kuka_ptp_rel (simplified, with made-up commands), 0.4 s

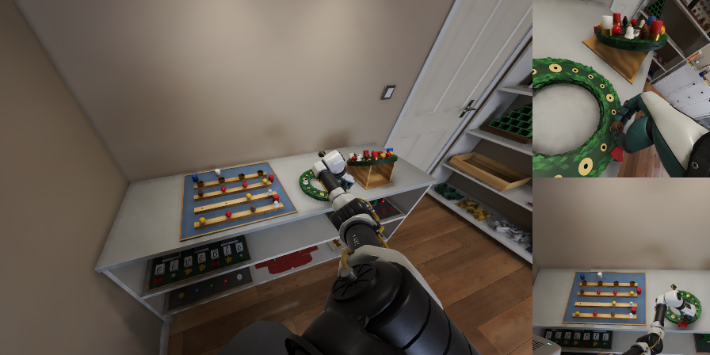R joints 28 53 44 11 -78 81, 320 -781 874, 1 3 -100, -35 -94 -3, 17, tips 15 29 124, 24 61 125, 6 61 125, -10 43 56, -22 42 51. Torso joints 359. Base. Camera 70 -64 1473, 58 -52 -63, -66 -75 2

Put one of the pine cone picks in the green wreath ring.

PTP_REL {A1 0.10, A2 -0.38, A3 -0.74, A4 -0.33, A5 0.70, A6 0.09}
GRIP(2.4)
